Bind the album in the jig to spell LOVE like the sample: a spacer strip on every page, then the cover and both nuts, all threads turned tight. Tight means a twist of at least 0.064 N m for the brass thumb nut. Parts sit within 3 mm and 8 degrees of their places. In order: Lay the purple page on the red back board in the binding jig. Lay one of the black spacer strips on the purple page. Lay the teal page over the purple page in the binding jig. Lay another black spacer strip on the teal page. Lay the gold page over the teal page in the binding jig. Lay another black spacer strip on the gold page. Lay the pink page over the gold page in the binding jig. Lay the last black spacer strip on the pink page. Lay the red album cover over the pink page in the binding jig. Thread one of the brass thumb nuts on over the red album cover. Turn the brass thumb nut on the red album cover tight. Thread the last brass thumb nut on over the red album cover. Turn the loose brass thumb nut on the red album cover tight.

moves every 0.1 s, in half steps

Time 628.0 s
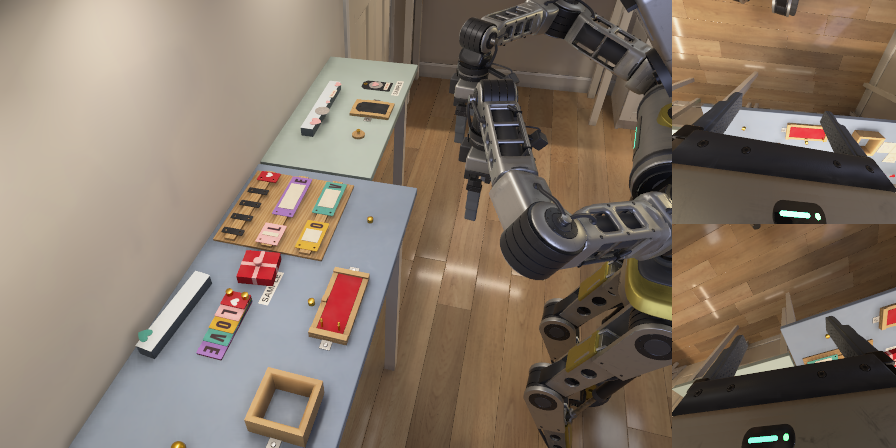C543 R566678514500600500457500410110e622633558 L559675448500600500457500410110e561633377

hold
B500500504
B500500513
B500500525
L500500497 B500500538
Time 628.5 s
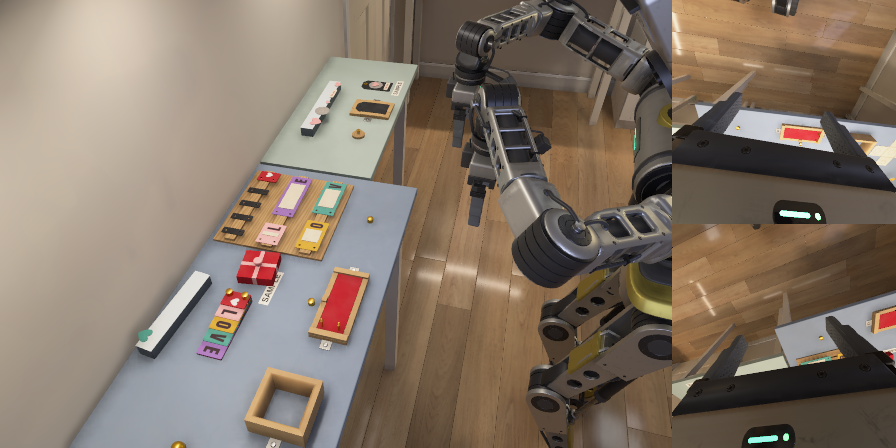C543 R564678510500600500461500408110e618633556 L560675445500600500461500408110e564633373

R500500497 B500500549
B500500558
B500500565
R498500499 B500500570
L501500498 B500500573
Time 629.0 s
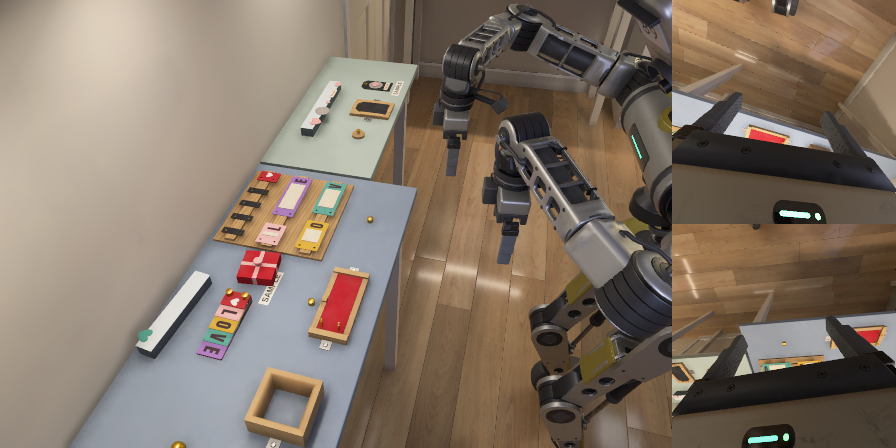C543 R552678483500600500485500401110e595633544 L565675419500600500486500401110e584633353

B500500574
B500500572
B500500568
B500500562
B500500554
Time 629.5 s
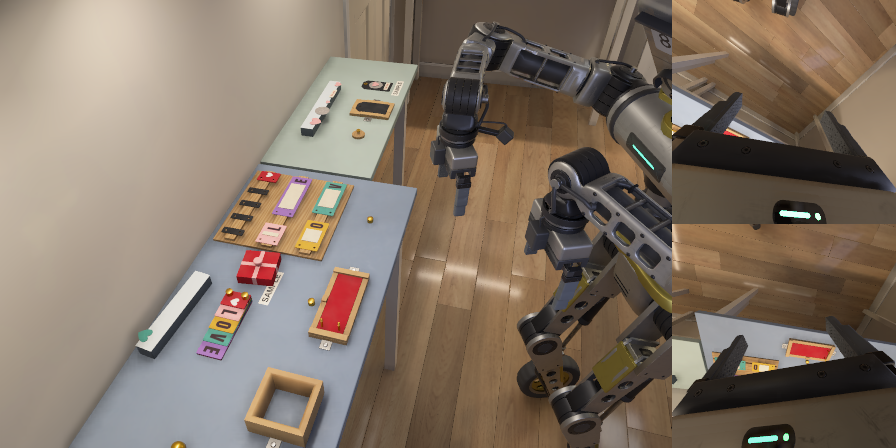C543 R548678454500600500512500401110e573633523 L577675395500600500512500401110e614633336

B500500544
R500500503 L499500502 B500500532
B500500520
B501500508
L499500502 B506500503
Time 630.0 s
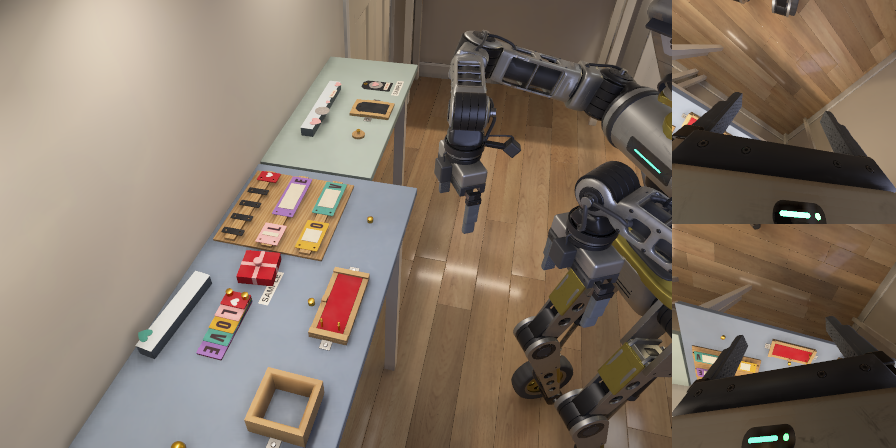C543 R548678444500600500521500402110e566633513 L582675388500600500521500402110e626633332

R499500502 B517500506
B530500512
B541501516
B550501520
B556501523
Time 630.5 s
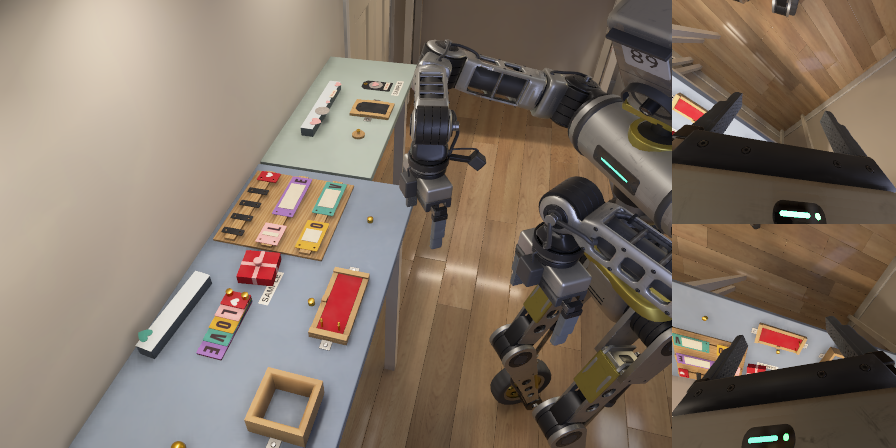C543 R528678433500600500526500403110e546633505 L566675379500600500526500404110e615633327

B560501525
B562502525
B562502524
R501500498 B559501523
B553501521
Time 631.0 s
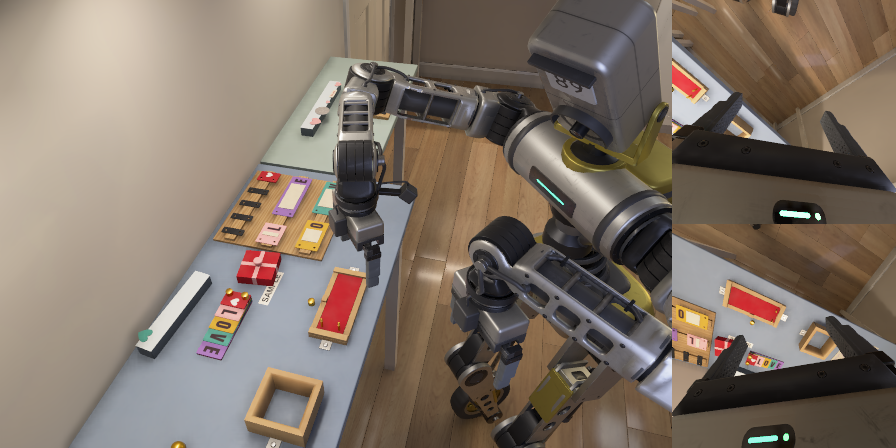C543 R498678412500600500535500406110e508633485 L540675362500600500535500406110e594633314

B544501518
R502498501 B534501514
B524500510
B512500505
hold
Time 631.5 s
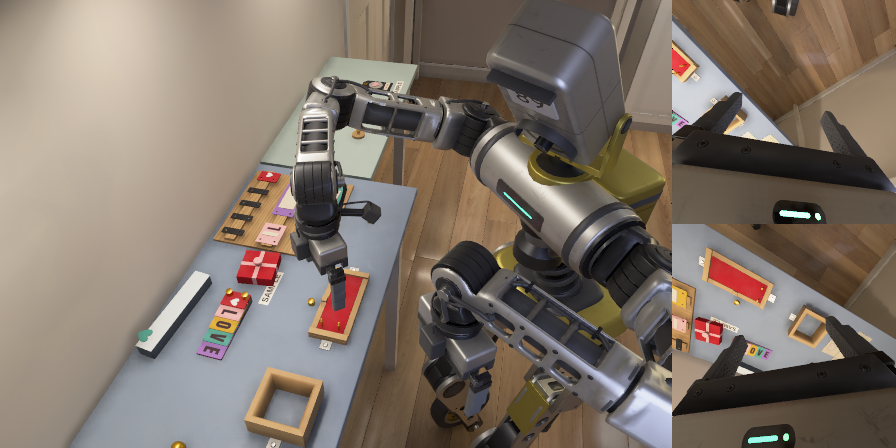C543 R485678402500600500539500408110e490633473 L530676354500600500539500408110e584633307

hold
hold
hold
hold
hold
R499500504500502500460
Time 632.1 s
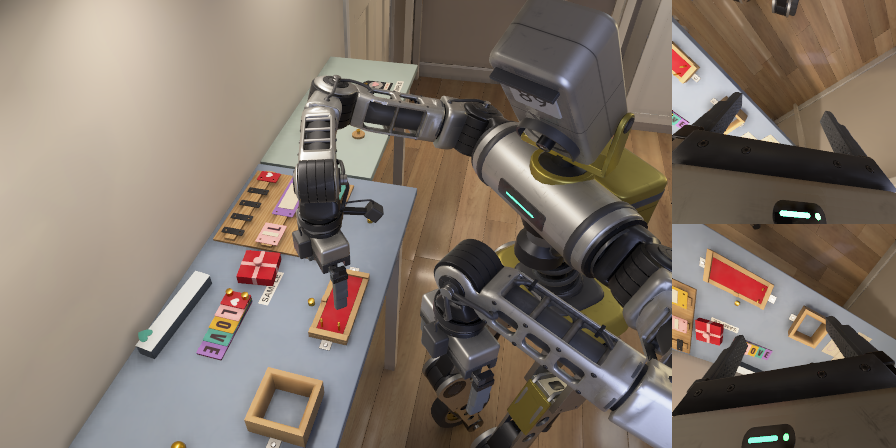C543 R486678403500600500539500408110e490633474 L530675354500600500539500408110e584633307

R494508525500518500500
R486516552500534500500
R480524577500544500500
R478528593500550500500
R477532598500552500500
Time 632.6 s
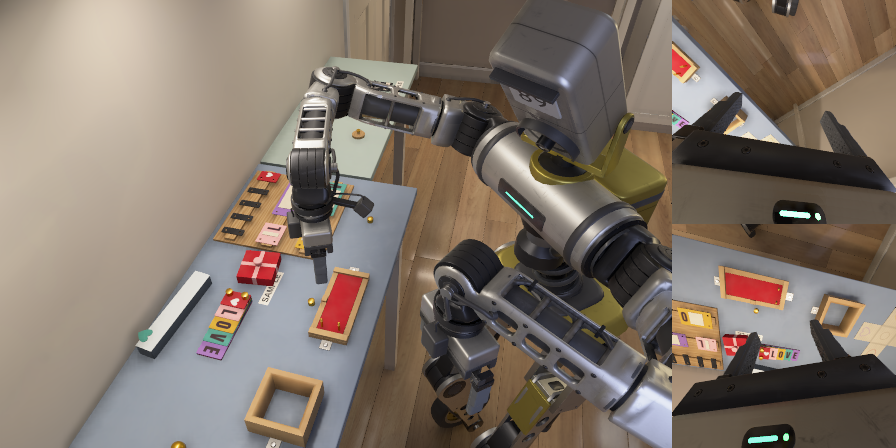C543 R482683418500600500507500400070e490636490 L530675354500600500539500408110e584633307

R475534596500552500500
R475536596501552498500e525518586
R475536596501550498500e530518583
R476536595500550500500e534522578
R476540595502552501500
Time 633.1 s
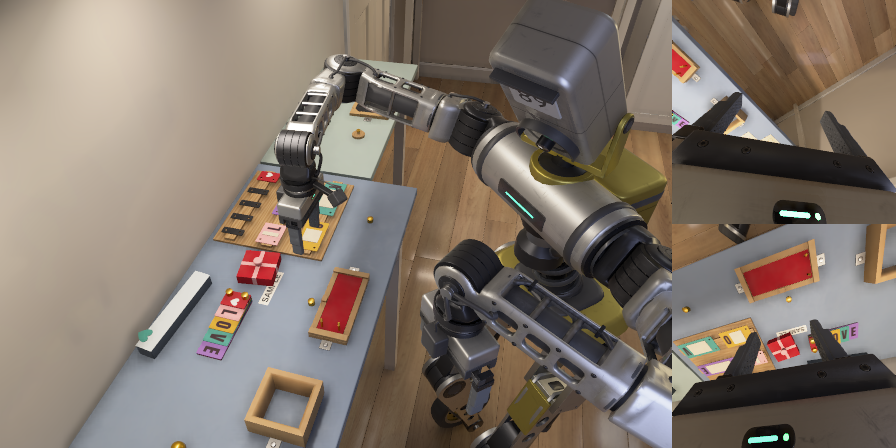C543 R474693445500600499458500409070e497642514 L530675354500600500539500408110e584633307

R476542595502552501500
R476542595500550500500
R475542594500550500500
R476544592501552498500
R476544592500552500500
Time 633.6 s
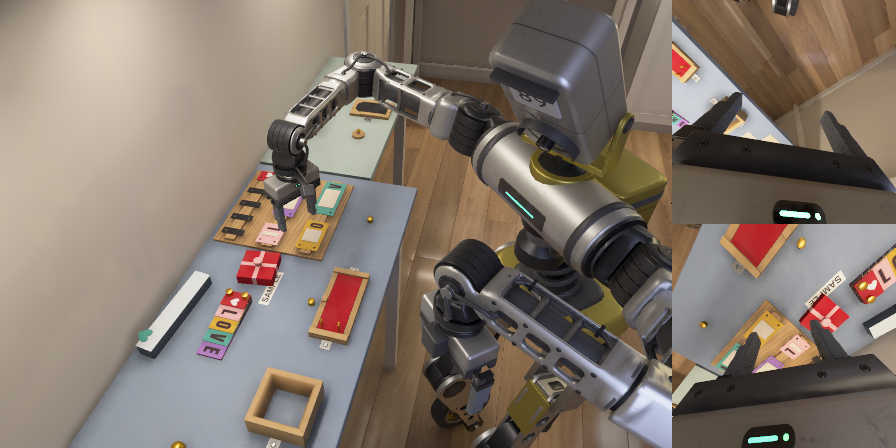C543 R468705471500600500420500441070e509650531 L530675354500600500539500408110e584633307

R476546592502552501500
R477548590500550500500
R477548590500550500500
R477550590502552501500
R478550589502552501500
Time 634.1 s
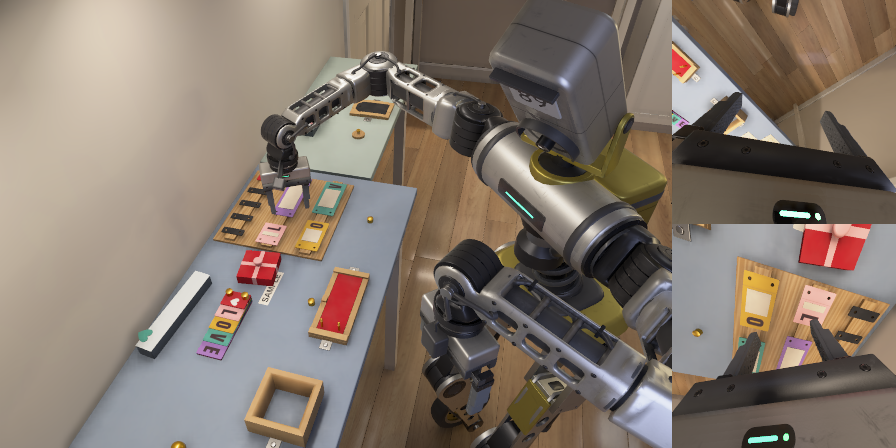C543 R461718497500600500401500487070e519655539 L530675354500600500539500408110e584633307

R479550584500550500500
R480546577500548500500
R483536560500540500500
R490524540502532501500
R496512519502518501500
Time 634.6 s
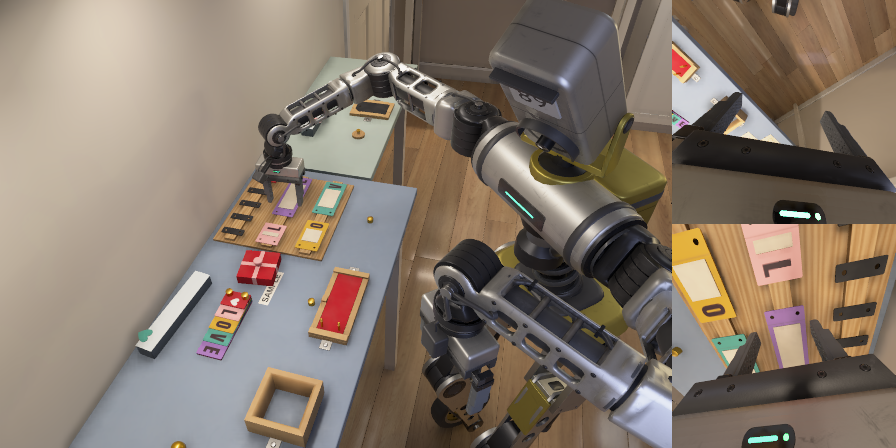C543 R456729515500600500404500528070e521657541 L530675354500600500539500408110e584633307

hold
R500500500500500500500
R500500500500500500500
R500502500
R500516500
R500530500
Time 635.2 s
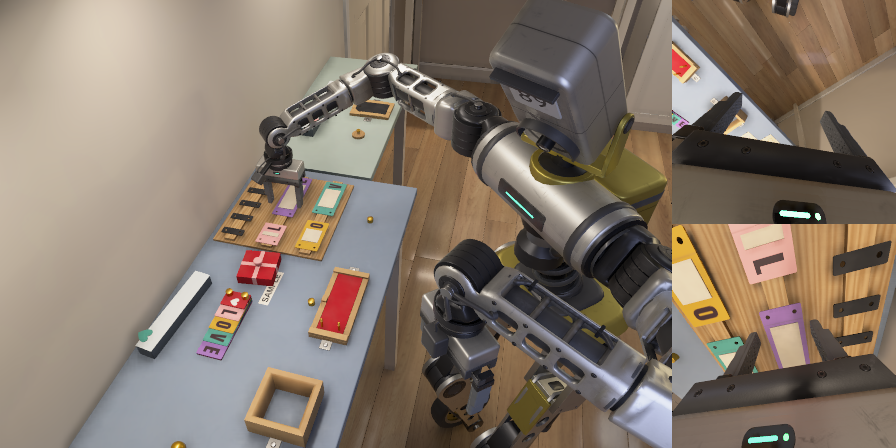C543 R456732516500600500405500531070e521657540 L530675354500600500539500408110e584633307

R497528500
R498518499
hold
hold
hold
R500500500500500500484
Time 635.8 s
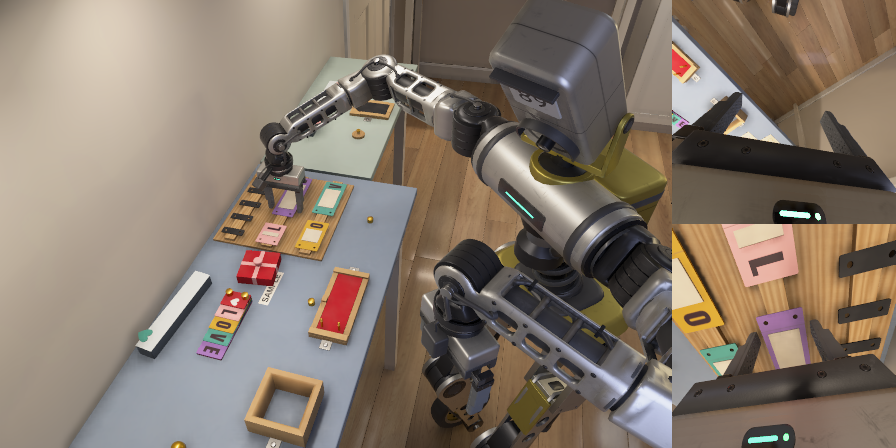C543 R456736516500600500405500530070e520657540 L530675354500600500539500408110e584633307

hold
hold
hold
R500490500
R500474500500500500495
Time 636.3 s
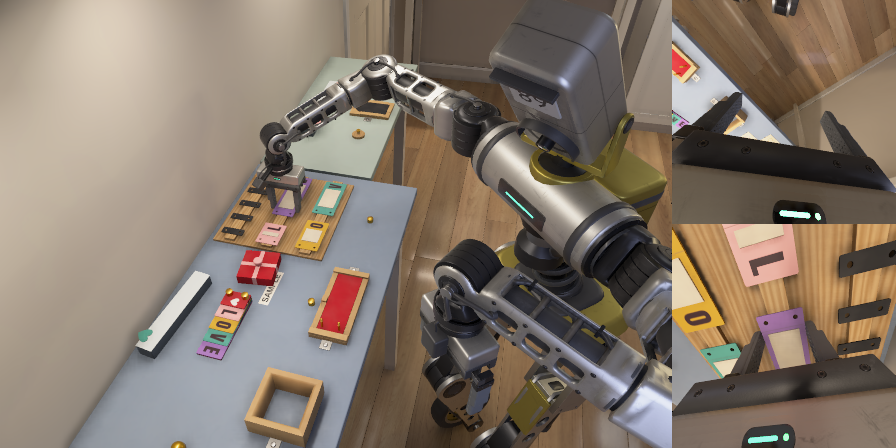C543 R456735516500600500405500530057e520657540 L530675354500600500539500408110e584633307

R506466482
R518470449
R526476425e497490500
R530480413e489492494
R531484408e482494491
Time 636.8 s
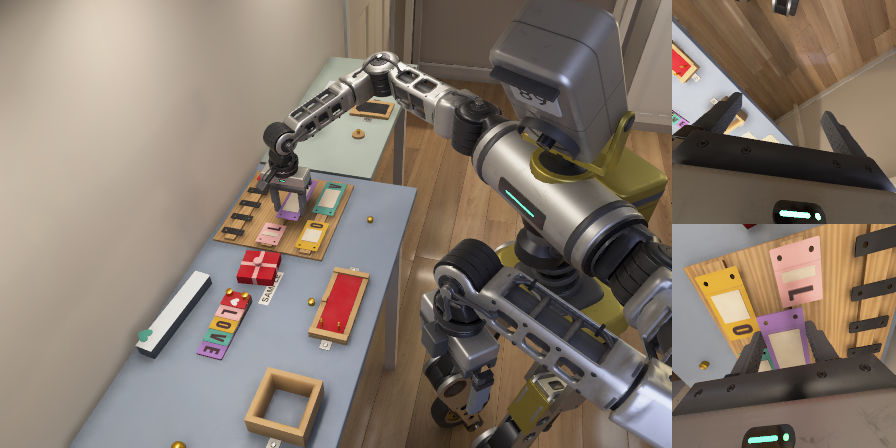C543 R461727502500600500405500531057e520656540 L530675354500600500539500408110e584632307

R532486407e475496486
R532486407e472496481
R534490408e466496475
R532490407e462494467
R532492407e459494462
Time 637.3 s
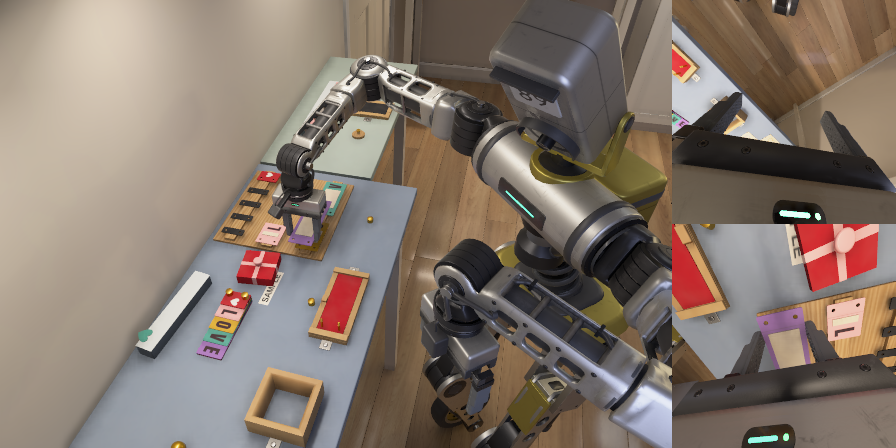C543 R470724476500600500405500530057e511654533 L530675354500600500539500408110e584633307

R534496408e455492454
R532500407
R532502407
R532504407
R532506407
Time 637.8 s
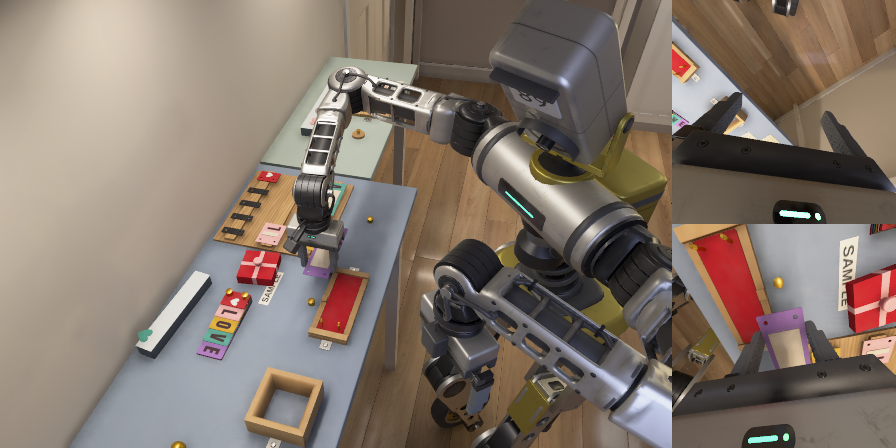C543 R480724450500600501405500530057e498653518 L530675354500600500539500408110e584633307

R532508407
R531508416e465502426
R526508429e474500435
R518512453e485500456
R507516480
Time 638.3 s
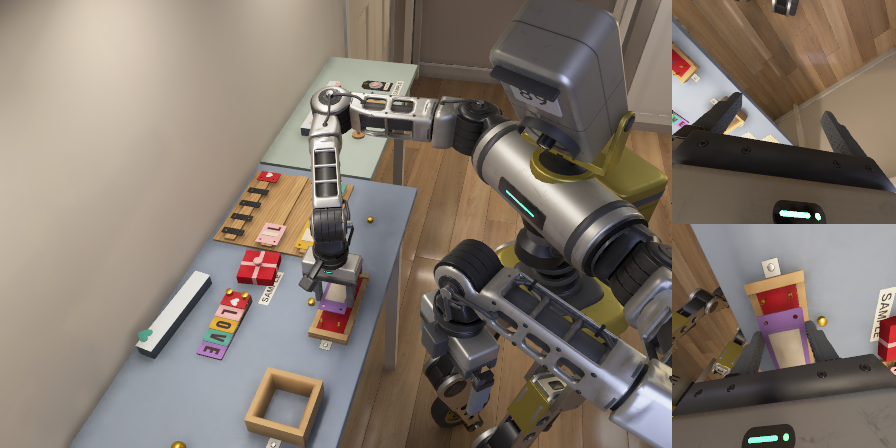C543 R488726429500600500405500531057e490654499 L530676354500600500539500408110e584633307

R500512497
R499506502
hold
hold
R494502485
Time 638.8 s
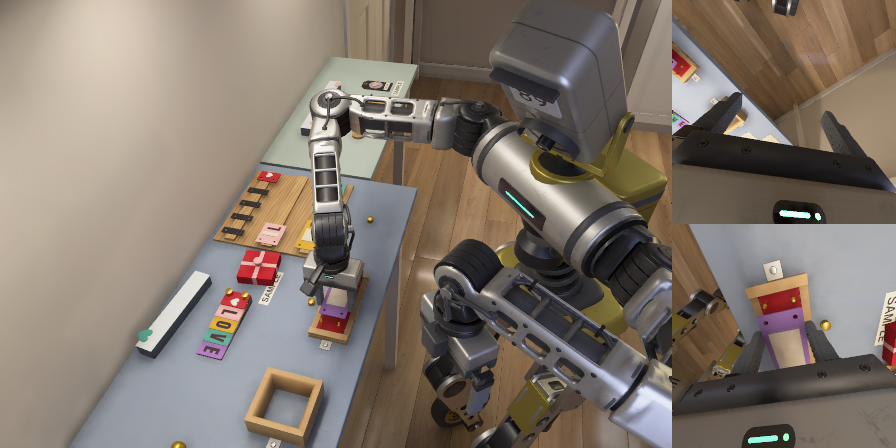C543 R488728429500600500405500530057e490655498 L530675354500600500539500408110e584633307

R486504472
R491504478
R498502493
R500502500
hold
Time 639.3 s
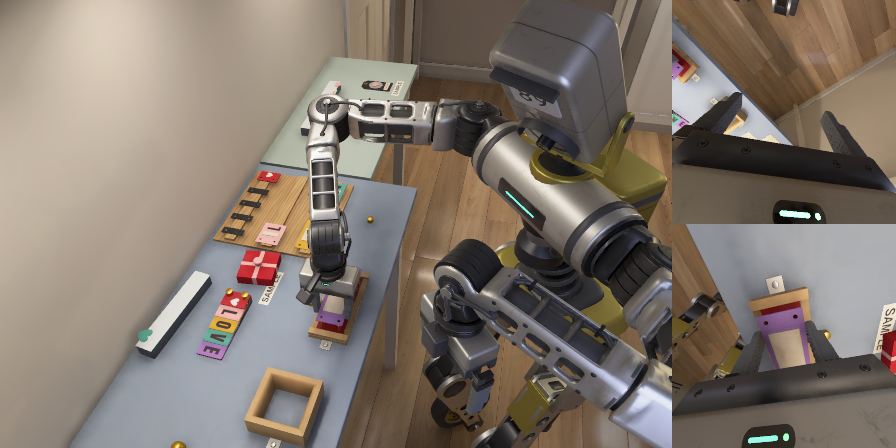C543 R486729425500600500405500530057e489656494 L530675354500600500539500408110e584633307

hold
hold
R500506500
R500514500
R500528500
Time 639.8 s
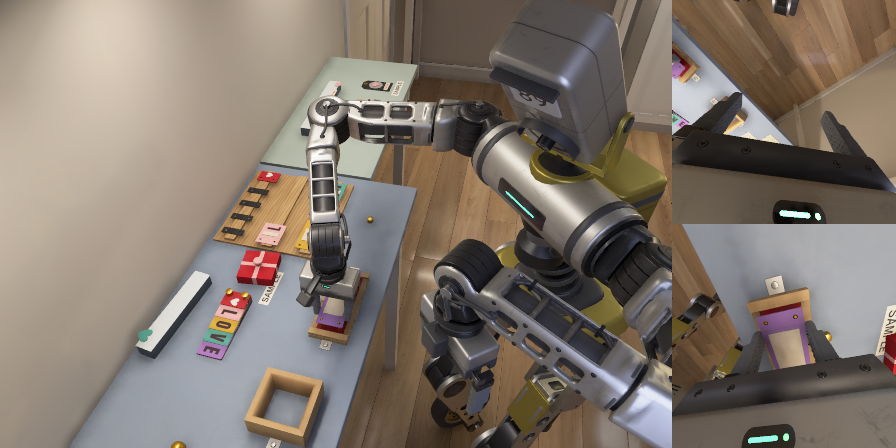C543 R486731425500600500405500530057e489656494 L530675354500600500539500408110e584633307

R500536500
R500524500
R499510502
hold
hold
hold
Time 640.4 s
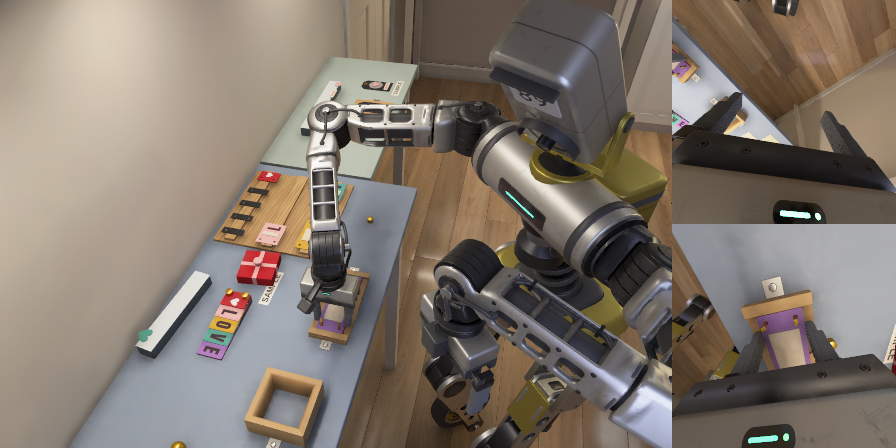C543 R486736425500600500405500530057e489659494 L530675354500600500539500408110e584633307

R500500500500500500513
hold
hold
hold
R500480500
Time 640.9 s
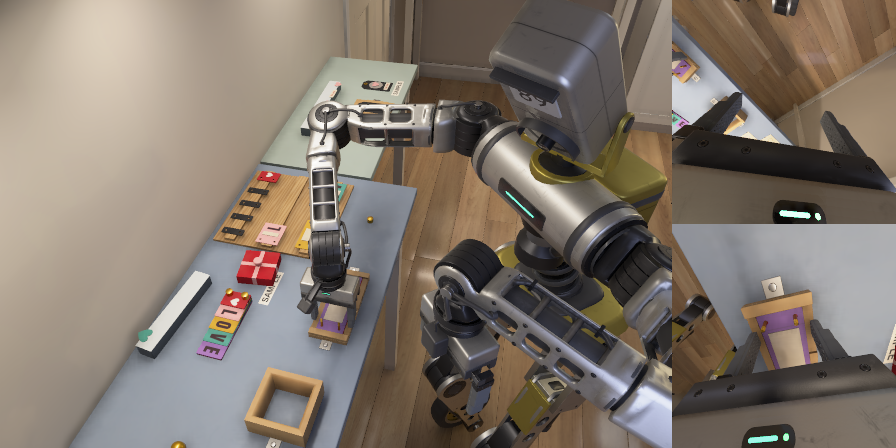C543 R486736425500600500405500530070e489659494 L530675354500600500539500408110e584633307

R500446500
R487438518
R464460545
R442478567
R432482577
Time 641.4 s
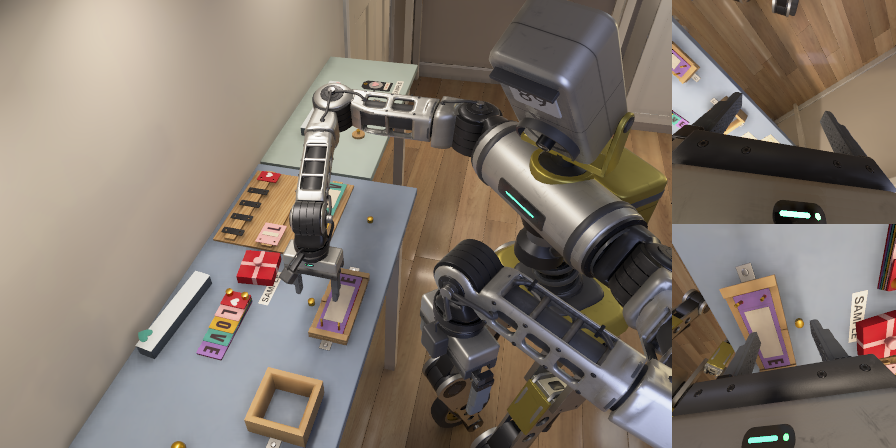C543 R476724436500600500405500531070e491654503 L530675354500600500539500408110e584633307

R433482580
R432486581
R432492581e520492540 Le499500502
R432498581
R430500580
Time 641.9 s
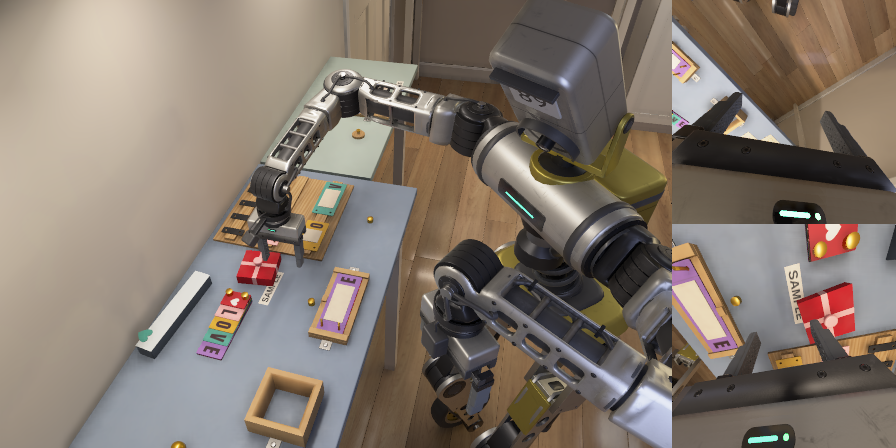C543 R457721458500600500405500530070e497653515 L530675354500600500539500408110e584633307

R432500581
R432504581
R432508581
R431516578502498501500
R432522577
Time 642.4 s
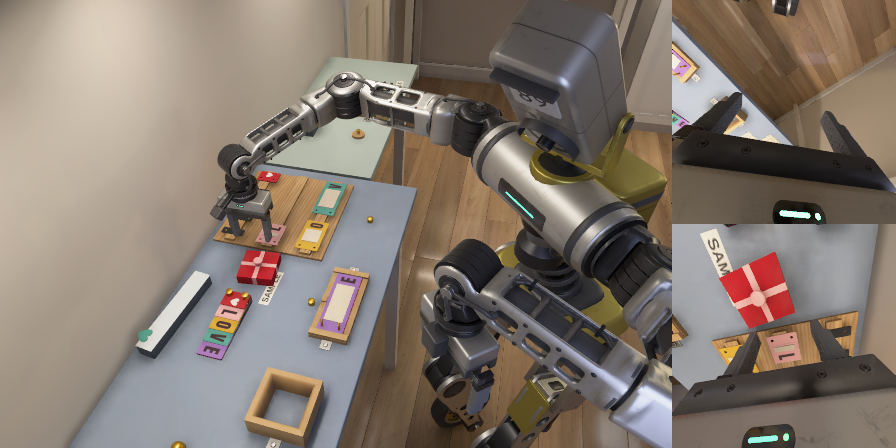C543 R439723478501600500405501530070e498655517 L530675354500600500539500408110e584633307

R435528576
R439530572
R448528559
R462522541
R476512525
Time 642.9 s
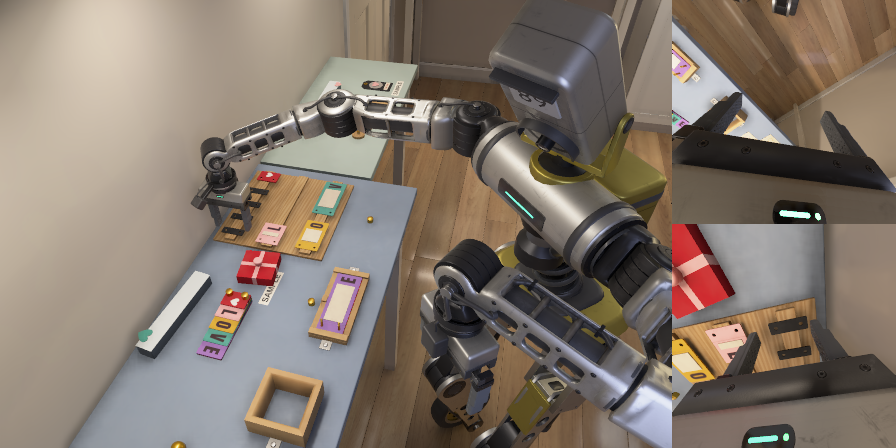C543 R424731496501600500405500530070e494661508 L530675354500600500539500408110e584633307

R490504510
hold
R498500499
hold
hold
R501512498
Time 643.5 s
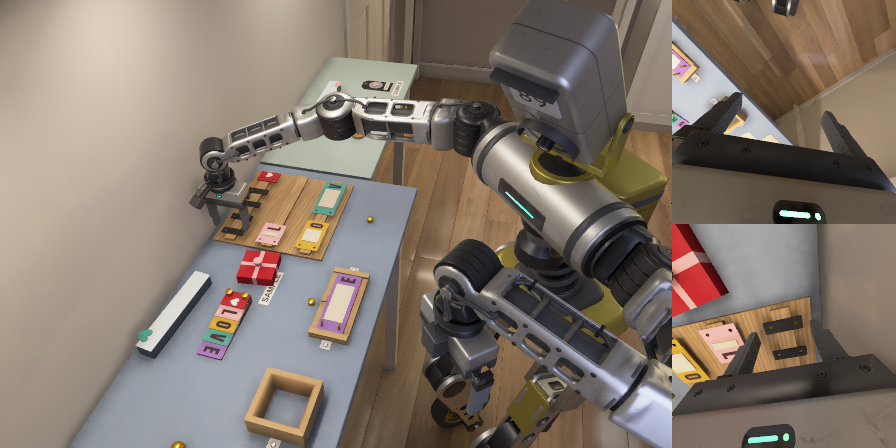C543 R423731497500600501405500530070e493661506 L530675354500600500539500408110e584633307

R500524500500502500500
R500524500
R500516500
R500506500
hold
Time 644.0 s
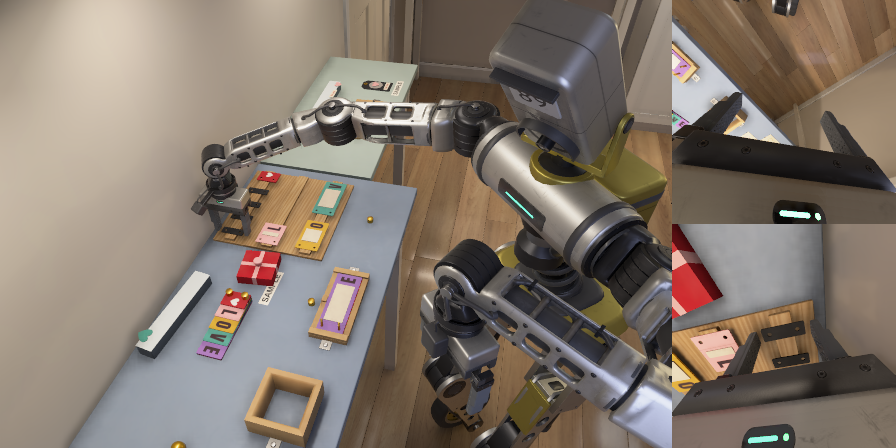C543 R423736497500600500405500530070e493664505 L530675354500600500539500408110e584633307

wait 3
R500500500499500502484
hold
hold
R500500500
R500498500
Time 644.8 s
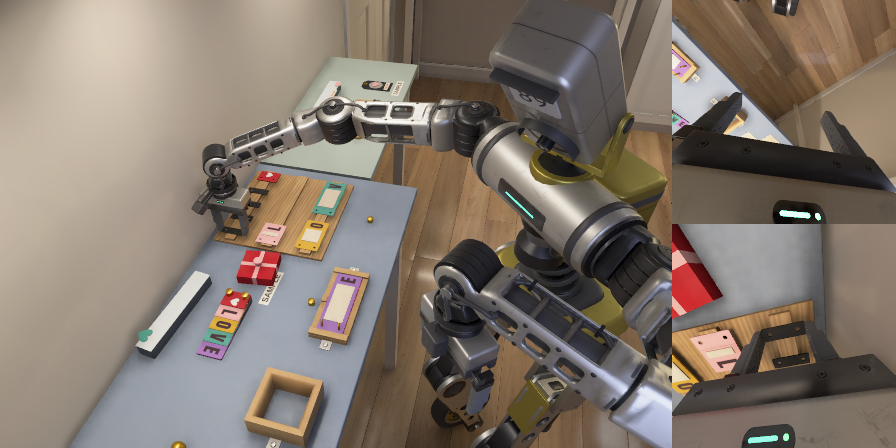C543 R423736497499600500405499531058e493664506 L530675354500600500539500408110e584633307

R500484500501500498495
R504468495
R523462470
R545464444e520466547
R557466430e519464542
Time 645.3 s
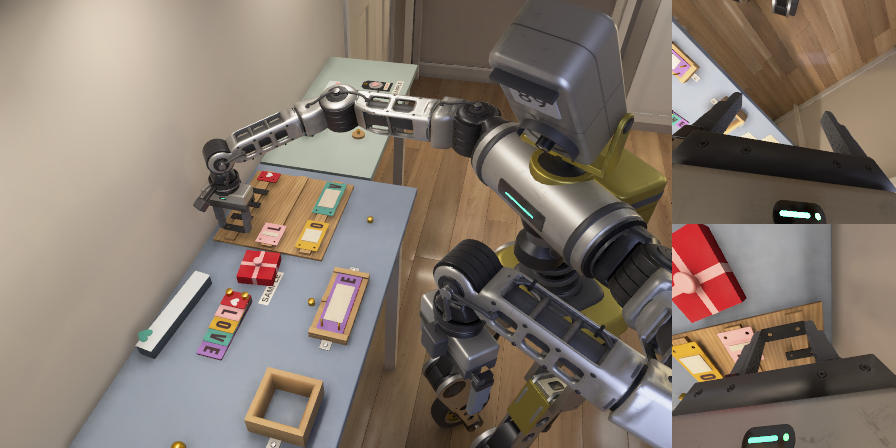C543 R428728491499600501405499530058e495658512 L530675354500600500539500408110e584633307

R563470422498500499500
R563474420
R563478420
R564486415
R565496416
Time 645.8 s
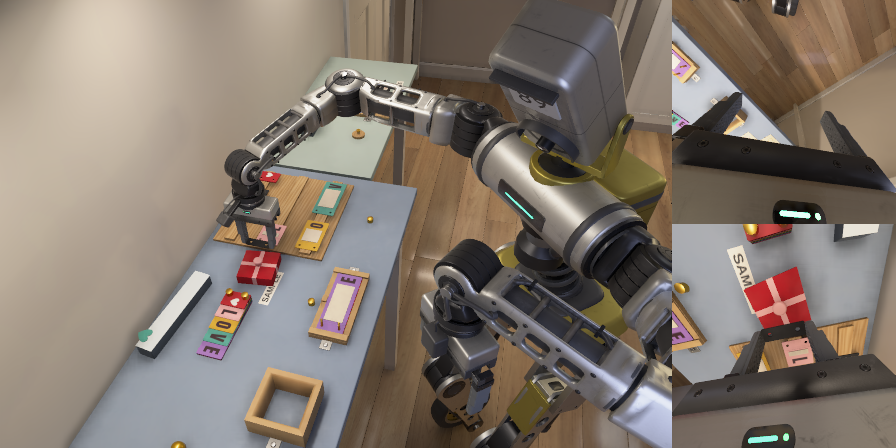C543 R446722469499600500405499530058e498653517 L530675354500600500539500408110e584633307

R565500416
R564500418
R564502418
R565504416e480496463
R564510418e480494457
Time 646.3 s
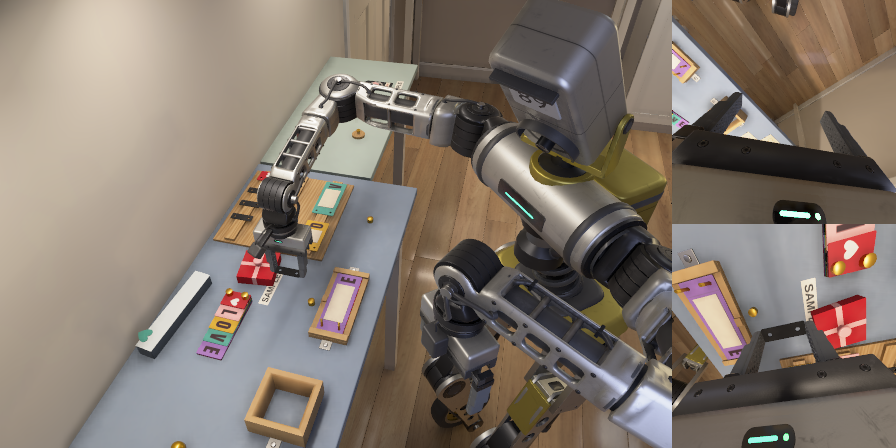C543 R464722446500600500405500530058e494653510 L530675354500600500539500408110e584633307

R563516420
R564518418
R563516420
R554514431
R542512447
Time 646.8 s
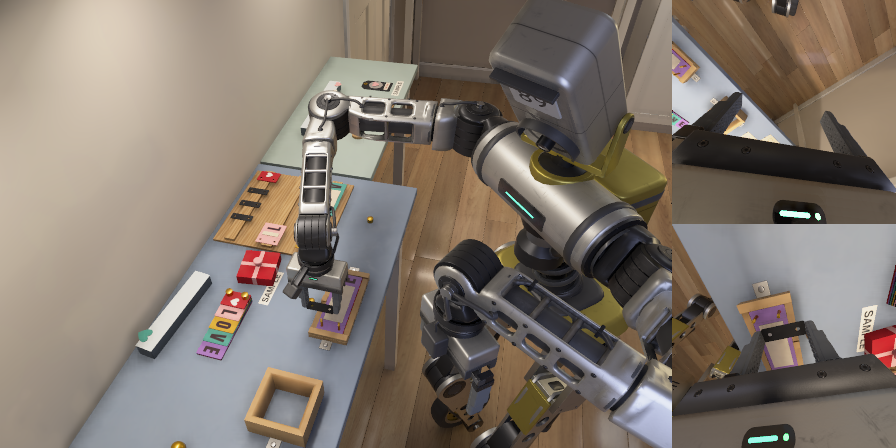C543 R481726424500600500405500530058e489654494 L530675354500600500539500408110e584633307

R524516471
R507516490
R500510500
R499504502
hold
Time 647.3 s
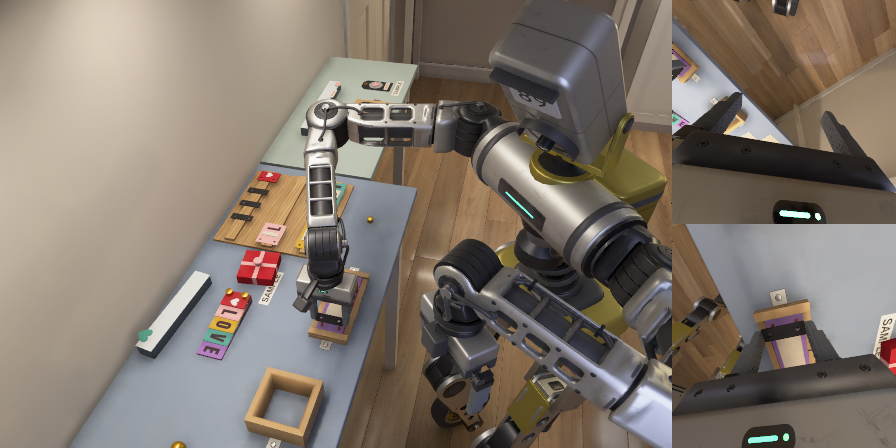C543 R485729421500600500405500530058e488656490 L530675354500600500539500408110e584633307

hold
R500506500500502500500
R500516500
R500526500
R500530500
R498522499
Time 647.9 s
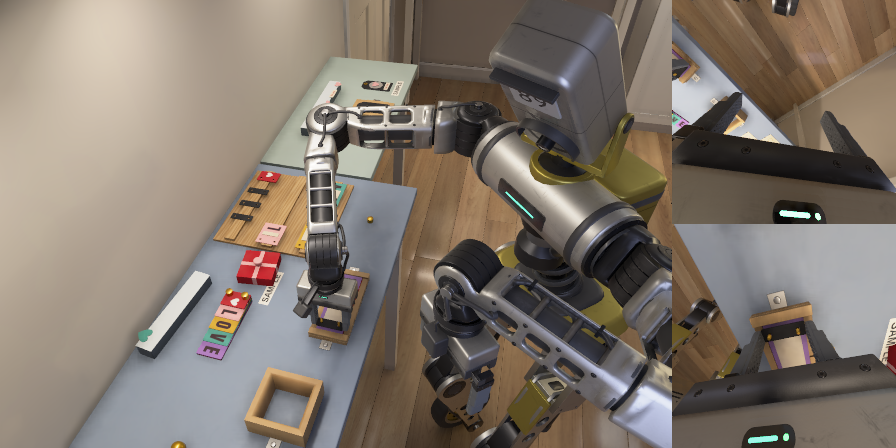C543 R485734421500600500405500531058e488659490 L530675354500600500539500408110e584633307

R500510500
hold
hold
hold
R500500500500500500512
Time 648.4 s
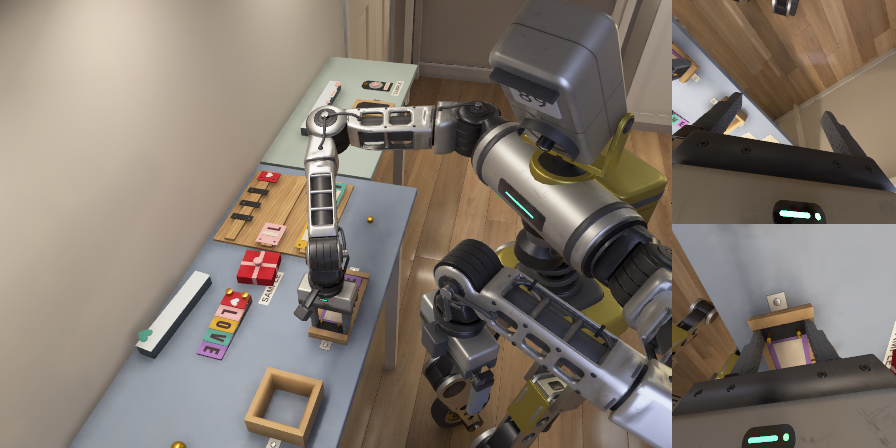C543 R485735421500600500405500531058e488659489 L530675354500600500539500408110e584633307

hold
hold
hold
R500482500
R500450500e499468504
R499442522
